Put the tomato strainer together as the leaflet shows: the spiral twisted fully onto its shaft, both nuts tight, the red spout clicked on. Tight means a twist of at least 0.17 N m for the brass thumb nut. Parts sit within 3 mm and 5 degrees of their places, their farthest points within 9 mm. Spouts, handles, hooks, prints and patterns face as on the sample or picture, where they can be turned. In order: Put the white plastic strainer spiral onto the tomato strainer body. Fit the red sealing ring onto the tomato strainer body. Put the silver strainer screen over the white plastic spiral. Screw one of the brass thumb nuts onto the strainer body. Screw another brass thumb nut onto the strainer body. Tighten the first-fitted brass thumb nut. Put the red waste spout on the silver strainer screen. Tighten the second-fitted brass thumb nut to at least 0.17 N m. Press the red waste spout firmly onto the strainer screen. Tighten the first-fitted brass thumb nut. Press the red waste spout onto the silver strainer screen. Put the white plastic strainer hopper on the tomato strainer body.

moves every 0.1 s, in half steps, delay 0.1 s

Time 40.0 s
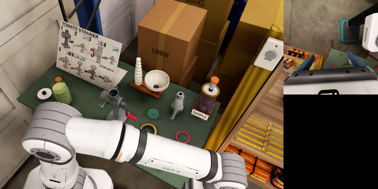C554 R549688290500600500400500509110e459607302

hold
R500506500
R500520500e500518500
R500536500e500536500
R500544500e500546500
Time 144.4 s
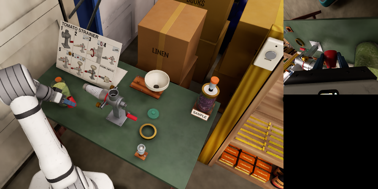C554 R415750414555582515422545543042e413632352

R505450544454460499500
R504454547454460499500
R504458547454460499500
R502466551455460501500
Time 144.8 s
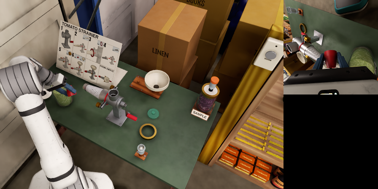C554 R416739424554584502416554502042e416633354

R502470551453460502500
R504478550453460502500
R507486548454460503500
R511496543454462503500
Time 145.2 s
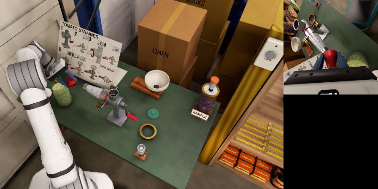C554 R416734435554584489420546460042e416639364

R513506539453462502500
R516522528453462502500
R517534515453464502500
R517540504454468503500
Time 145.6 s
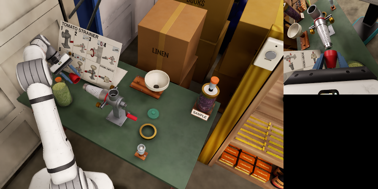C554 R419736442557579476435525428042e415650375

R516542499458470501500
R513536499468478502500
R508524497479486501500
R503510498491492501500
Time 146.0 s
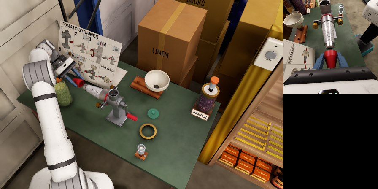C554 R422744442561572466450502413042e414659383

hold
R502498499
hold
hold
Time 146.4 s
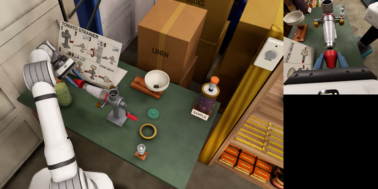C554 R423745442562571466452500412042e413660383

hold
R502500499
R507500496499502498500
R512502492
R516502492500500496500
R518500491
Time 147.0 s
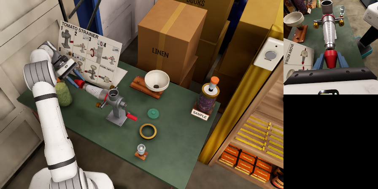C554 R424746441562570465452500413042e414660383

R516500492
R516500492
R515500490
R517496489
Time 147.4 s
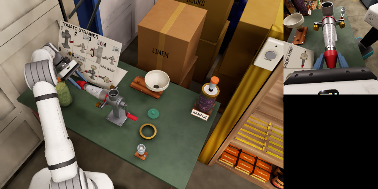C554 R427746439563570466452500412042e415658383

R515496490
R513498491
R520496490
R521496489
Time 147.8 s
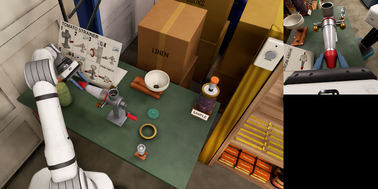C554 R429746438563570466452501412042e417656381

R521496489
hold
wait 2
R518496491
R513496491
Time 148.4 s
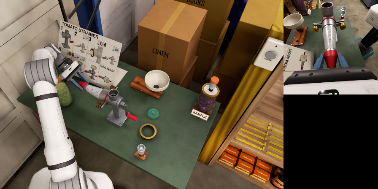C554 R429746438563570466452500412042e417656381

R508496495
R503496498
R500496500
R498496501
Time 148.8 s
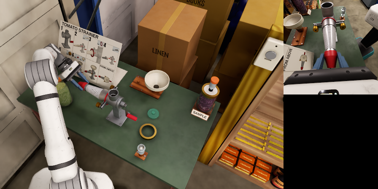C554 R429746438563570466452500412042e417657382

R497496502
hold
hold
R500500500500500500500
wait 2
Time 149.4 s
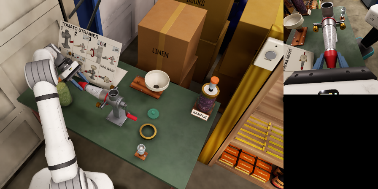C554 R429746438563570466452500412042e417657382

hold
R500500500500500500510
hold
hold
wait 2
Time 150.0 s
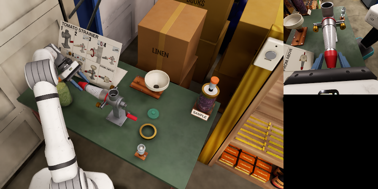C554 R429746438563570466452500412052e417657382

hold
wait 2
R492486503499500498508
R487472506498500497478
R484454505503500493500
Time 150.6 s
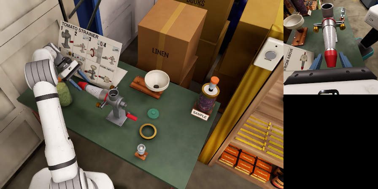C554 R428744439563569466452500412060e416657382

R488444496510502489500
R503446472520504480500
R522458445529504472500
R537482421535504463500
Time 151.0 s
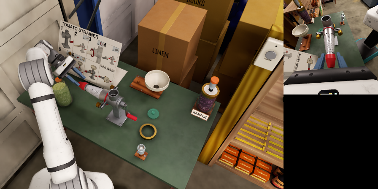C554 R428734436570565471451515414033e415652377

R543504408539506461500
R548526409539506461500
R554540417537506464500
R554544436528504473500
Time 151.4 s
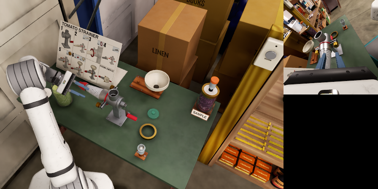C554 R438736417586549485458551425030e414641366

R549540458517502482500
R542532477509502492500
R534522490505502497500
R526512495
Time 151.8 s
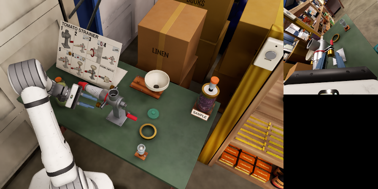C554 R448744409591541489463564432030e414642367

R515506497
R506502498
R502500499
hold
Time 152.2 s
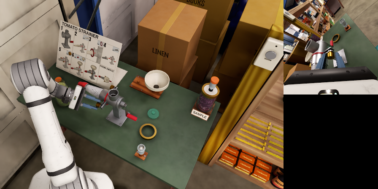C554 R451745409591541489463564433030e416643368

hold
R500500500500500500485
hold
hold
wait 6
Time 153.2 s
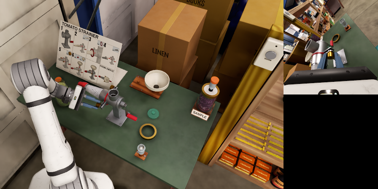C554 R451745409591541489463564433024e416643368

hold
R500500500497500502500
R500500500492500505500
R500500500480500510500
R500500500470500517500
R500500500459500522500
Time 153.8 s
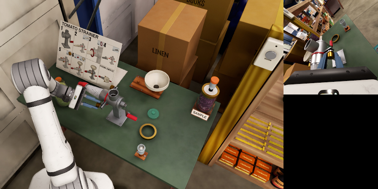C554 R451745409589543486461559429024e417642368

R500500500454500525500
R500500500454500525500
R500500500458500523500
R500500500465500520500
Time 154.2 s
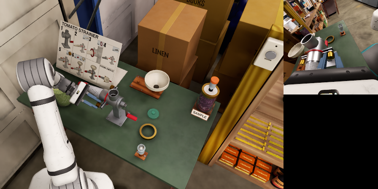C554 R451745409581551472454528416024e420642369

R500500500475498514500
R500500500487498509500
R500500500493500504500
hold
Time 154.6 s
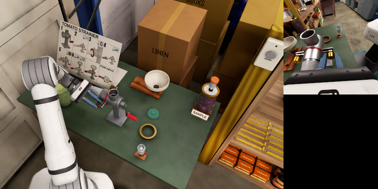C554 R450745409576553463452508413024e422644371

hold
R500500500500498500510
R500500500500498500506
hold
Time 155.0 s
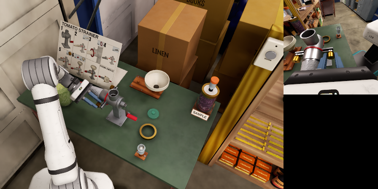C554 R450745409576553462452507413026e422644371

hold
hold
hold
R500500500505500497500
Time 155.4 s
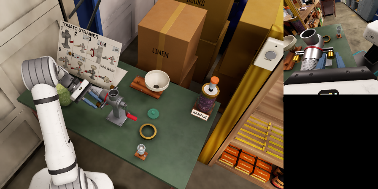C554 R450745409576553463452506412030e422644371

R502500499513500494500
R502500499523500488500
R500500500533500481500
R498500501540500477500
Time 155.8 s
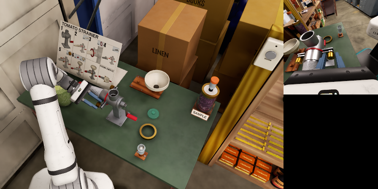C554 R451745409580552469453520414030e422643370

R498500501544500476500
R500500500544500476500
R499498498539500479500
R499498498528500484500
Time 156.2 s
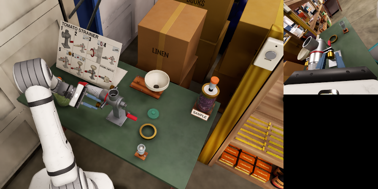C554 R451745409588545484460553426030e418642368

R500498500518500491485
R502500499
R502500499502500499500
hold
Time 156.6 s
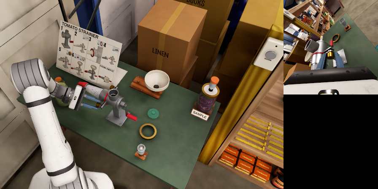C554 R451745409591541489463564432024e416642368

R500500500
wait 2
R500500500494500502500
R500500500487500506500
R500500500475500514500
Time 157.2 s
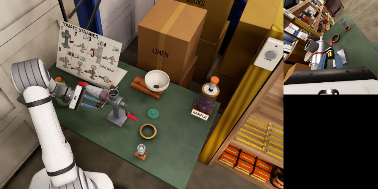C554 R451745409590542488462562431024e416642368

R500500500464500518500
R500500500458500523500
R500500500454500525500
R500500500456500524500
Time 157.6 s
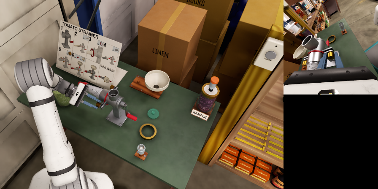C554 R451745409584550476455537418024e419642368

R500500500461500521500
R500500500471500514500
R500500500480500510500
R500500500489500505500
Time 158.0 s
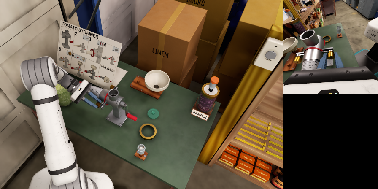C554 R451745409577553464452510413024e422643371

hold
hold
R500500500500500500510
R500500500500500500506
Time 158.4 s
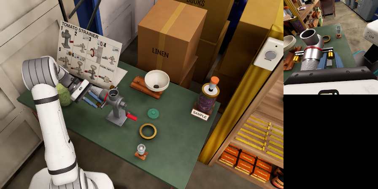C554 R451745409576553462452506413024e422644371

hold
hold
hold
hold
R500500500505500497500
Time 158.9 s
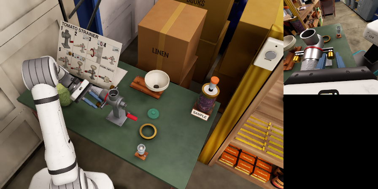C554 R451745409576553462452506413030e422644371

R500500500512500492500
R499500498522500486500
R500500500533500481500
R500500500542500477500
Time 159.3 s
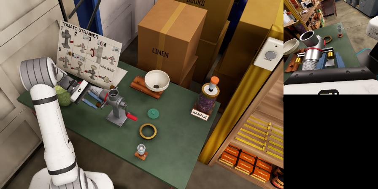C554 R451745409580552468453520414030e421643370

R500500500546500475500
R500500500542498477500
R500498500536500479500
R499498498528500484500
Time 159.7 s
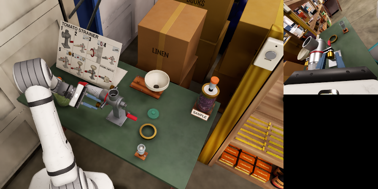C554 R451745409588545484459553426030e418642368

R500500500518500491486
R502500499508500495500
hold
hold
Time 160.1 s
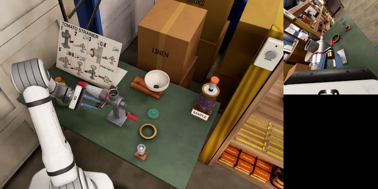C554 R451745409591541489463564432024e416643368

hold
R502500499495500503491
R502500499487500506500
R502500499475500514500
R502500499464500518500
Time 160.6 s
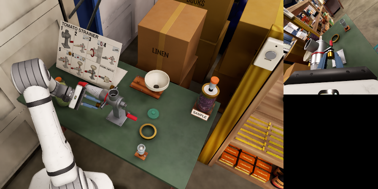C554 R451745409589543487461559429024e416642368

R502500499458500523500
R502500499454500525500
R502500499456500524500
R502500499459500522500
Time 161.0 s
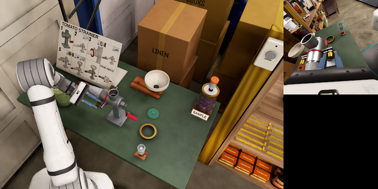C554 R450745409581551472454528416024e420642369

R502500499469500515500
R502500499480500510500
R502500499489500505500
hold
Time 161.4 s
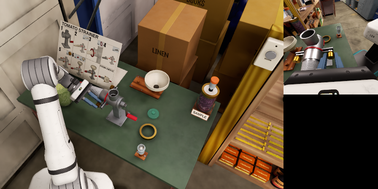C554 R450745409576553463452507413024e422644371

hold
R502500499500500500510
R502500499500500500506
hold
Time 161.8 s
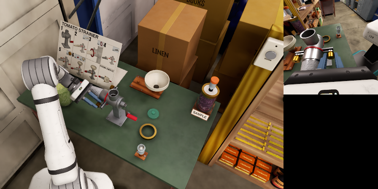C554 R450745409576553462452506413026e422644371

hold
hold
hold
R500500500505500497500
R500500500512500492500
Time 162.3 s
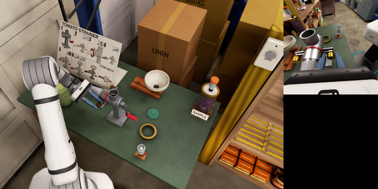C554 R451745409576553462452507413030e423644371

R499500498525500486500
R500500500533498481500
R500500500540498477500
R498500501544500476500
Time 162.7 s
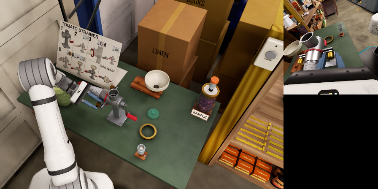C554 R451745409582550473454528416030e421643369

R498498501544500476500
R500498500539500479500
R500500500528500484500
R500500500518500491486
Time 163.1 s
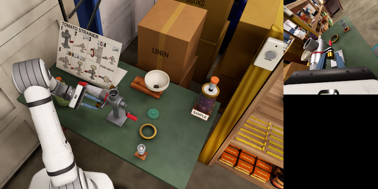C554 R451745409589543487461559429030e417642368

hold
R501498497502500499500
hold
hold
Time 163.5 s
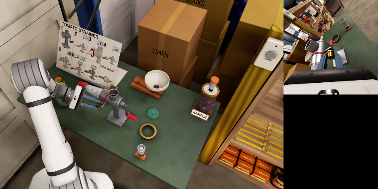C554 R451745409591541489463564432024e416643368

R499500498494500502491
R499500498487500506500
R501500497475500514500
R501500497464500518500
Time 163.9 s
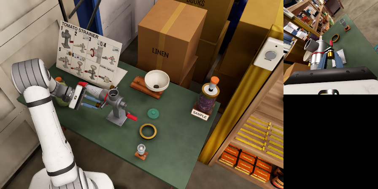C554 R451745409589543487461559429024e416642368

R501500497458500523500
R499500498454500525500
R499500498456500524500
R499500498459500522500
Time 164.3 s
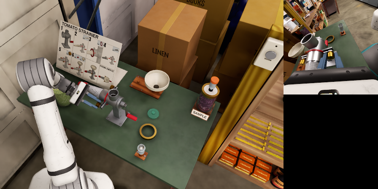C554 R451745409581551473454528416024e420642369

R499500498469500515500
R499500498480500510500
R499498498491500504500
hold
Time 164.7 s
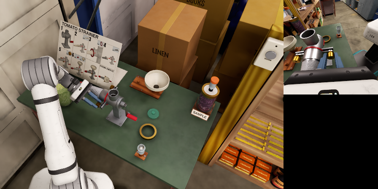C554 R450745409576553463452507413024e422644371

hold
R499498498499500498510
R499498498499500498506
hold
hold
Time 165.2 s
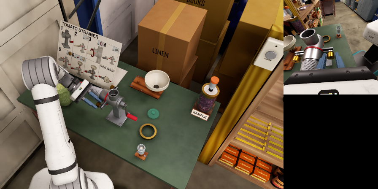C554 R450745409576553462452506413030e422644371

R503500501
hold
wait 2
R500500500506500498500
R500500500513500494500
